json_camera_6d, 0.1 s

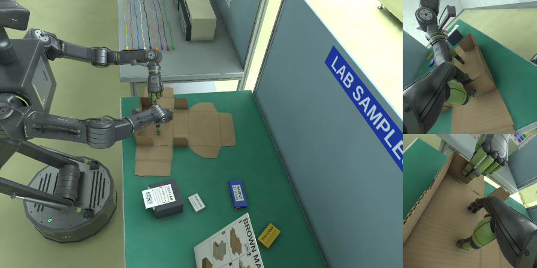R -197 -42 1442, -7 63 78, 14 -76 63, 78, tips 15 1 124, 24 93 125, 6 94 126, -10 40 66, -21 39 59. L -250 -166 1495, -10 75 65, -14 -66 74, 0, tips 16 -40 124, 24 -51 126, 7 -53 126, -10 -42 56, -22 -42 51. Base. Camera 1117, 10 -63 -77
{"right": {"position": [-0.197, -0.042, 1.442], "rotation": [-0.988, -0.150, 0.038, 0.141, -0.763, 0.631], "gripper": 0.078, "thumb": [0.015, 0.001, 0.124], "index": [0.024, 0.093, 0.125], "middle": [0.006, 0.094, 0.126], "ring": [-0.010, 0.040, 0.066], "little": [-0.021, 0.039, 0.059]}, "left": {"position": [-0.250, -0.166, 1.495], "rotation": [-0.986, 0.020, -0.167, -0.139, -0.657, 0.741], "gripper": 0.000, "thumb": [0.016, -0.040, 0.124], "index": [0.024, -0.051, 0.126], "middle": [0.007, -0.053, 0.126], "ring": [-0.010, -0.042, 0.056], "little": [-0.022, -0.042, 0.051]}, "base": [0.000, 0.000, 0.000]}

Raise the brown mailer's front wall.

{"right": {"position": [-0.202, -0.030, 1.454], "rotation": [-0.988, -0.152, 0.027, 0.134, -0.757, 0.639], "gripper": 0.063, "thumb": [0.015, 0.009, 0.125], "index": [0.024, 0.094, 0.125], "middle": [0.005, 0.100, 0.126], "ring": [-0.010, 0.040, 0.066], "little": [-0.022, 0.040, 0.059]}, "left": {"position": [-0.251, -0.165, 1.498], "rotation": [-0.986, 0.021, -0.166, -0.138, -0.658, 0.740], "gripper": 0.000, "thumb": [0.016, -0.052, 0.119], "index": [0.022, -0.043, 0.123], "middle": [0.006, -0.046, 0.122], "ring": [-0.010, -0.043, 0.056], "little": [-0.021, -0.041, 0.052]}, "base": [0.000, 0.000, 0.001]}
